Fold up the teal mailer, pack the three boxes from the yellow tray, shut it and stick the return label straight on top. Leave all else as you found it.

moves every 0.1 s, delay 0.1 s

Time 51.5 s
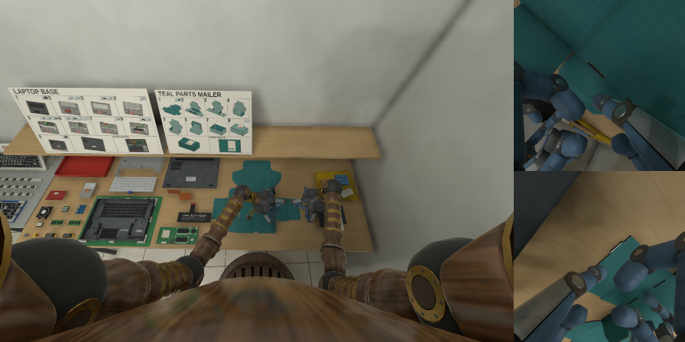C561 R564768341473596501404473501014t500500679i534500632m500534632r466500632e559675242 L526770340564577500423564501014t500500679i534500632m500466632r466500632e442675253 E500560

R497504507 L498509506
R498508505 L498510505
R500511501 L498510502500499500500
R500512499500500500500 L499509499
R499509499500500501500 L499508498t500503502
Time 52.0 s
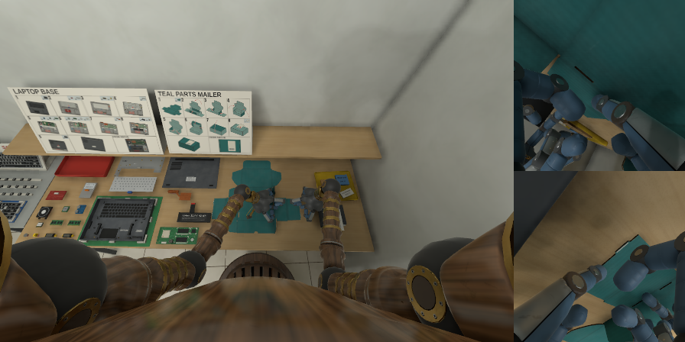C561 R564772343472596500404472501014t500500679i534500632m500534632r466500632e560675245 L525775343564577500423564500010t500496676i534500632m500466632r466500632e444674256 E500560

R499506499500500506500 Lt500507504
R498503499500500510500 L501504498t500508504
R496502499500500511500t500497502
R494500499500500510500t500496502 Lt500511506
R494497499501500507500
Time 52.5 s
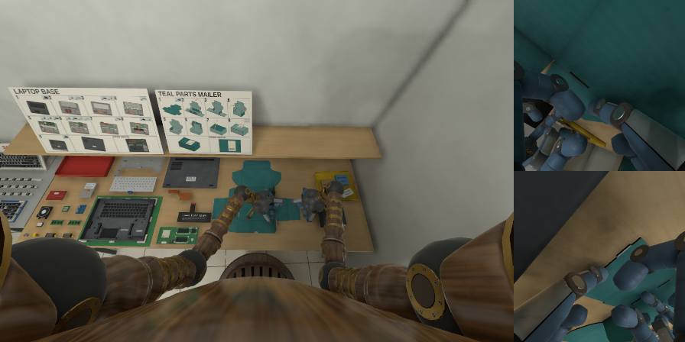C561 R562774343458591500409458501014t500500679i534500632m500534632r466500632e561675250 L525776343564577500423564500006t500492673i534500632m500466632r466500632e444674257 E500560

R495494499500500506500t500498501 Lt500513507
R497493499494500509500 Lt500514508
R498493500488500514500 Lt500515509
R498491502484502517500t500505497 Lt500516509
R496491501482502517500t500508496 Lt500517509
